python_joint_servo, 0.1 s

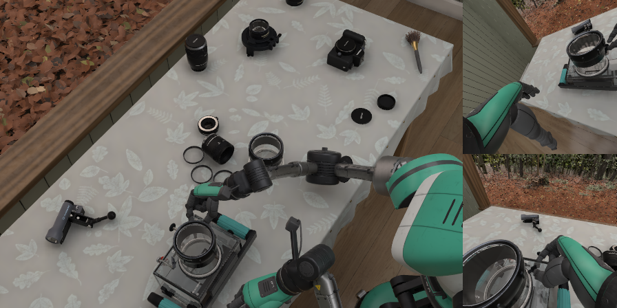R joints 75 39 -23 105 30 -96 82, 689 -260 156, 40 37 -84, 67 -74 0, 6, tips 12 33 124, 16 63 125, 6 45 64, -10 43 57, -22 41 51. L joints 110 15 -50 96 50 -115 58, 584 16 236, 0 0 -100, -100 0 0, 96, tips 15 12 123, 21 -106 124, 4 -106 125, -13 -107 122, -28 -104 102. Torso joints 72. Camera 673 493 1446, -7 -59 -81, -98 18 -5
right.servo_j([1.302, 0.681, -0.395, 1.839, 0.521, -1.682, 1.426])
right.gripper.move(0.006)
right.move_thumb(0.012, 0.033, 0.124)
right.move_index(0.016, 0.063, 0.125)
right.move_middle(0.006, 0.045, 0.064)
right.move_ring(-0.010, 0.043, 0.057)
right.move_little(-0.022, 0.041, 0.051)
left.servo_j([1.913, 0.265, -0.872, 1.677, 0.875, -2.012, 1.005])
left.gripper.move(0.096)
left.move_thumb(0.015, 0.012, 0.123)
left.move_index(0.021, -0.106, 0.124)
left.move_middle(0.004, -0.106, 0.125)
left.move_ring(-0.013, -0.107, 0.122)
left.move_little(-0.028, -0.104, 0.102)
torso.move(0.072)

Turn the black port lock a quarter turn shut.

right.servo_j([1.375, 0.707, -0.369, 1.847, 0.581, -1.753, 1.400])
right.gripper.move(0.026)
right.move_thumb(0.014, 0.019, 0.124)
right.move_index(0.015, 0.075, 0.125)
right.move_middle(0.006, 0.044, 0.068)
right.move_ring(-0.010, 0.040, 0.062)
right.move_little(-0.021, 0.040, 0.056)
left.servo_j([1.916, 0.265, -0.871, 1.677, 0.876, -2.013, 1.004])
